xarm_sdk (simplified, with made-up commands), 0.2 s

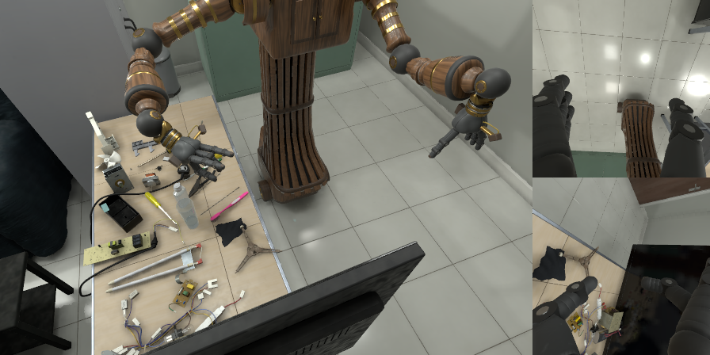R 561 -486 1017, 58 59 -56, 44 35 83, 55, tips 0 -40 139, 23 103 129, 0 32 131, -23 103 129. L 700 236 990, 0 0 -100, 0 -100 0, 126, tips 0 76 145, 23 -74 147, 0 -74 147, -23 -74 147. Camera 1172 -513 1731, -60 17 -78, 33 94 -4
right.set_servo_cartesian([561.1, -486.5, 1016.9, 124.0, -3.3, 133.1])
right.set_gripper_position(368)
right.move_thumb(0.0, -40.4, 139.1)
right.move_index(23.0, 102.6, 129.1)
right.move_middle(0.0, 31.8, 130.9)
right.move_ring(-23.0, 102.6, 129.1)
left.set_servo_cartesian([699.6, 236.4, 989.8, -180.0, 0.0, 0.0])
left.set_gripper_position(850)
left.move_thumb(0.0, 75.8, 144.9)
left.move_index(23.0, -74.1, 146.5)
left.move_middle(0.0, -74.1, 146.5)
left.move_ring(-23.0, -74.1, 146.5)

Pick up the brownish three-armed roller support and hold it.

right.set_servo_cartesian([582.0, -487.7, 1005.6, 116.0, -5.7, 123.3])
right.set_gripper_position(340)
right.move_thumb(0.0, -35.5, 132.3)
right.move_index(23.0, 102.0, 129.6)
right.move_middle(0.0, 31.6, 130.3)
right.move_ring(-23.0, 102.0, 129.6)
left.set_servo_cartesian([699.5, 236.5, 989.7, -180.0, 0.0, 0.0])
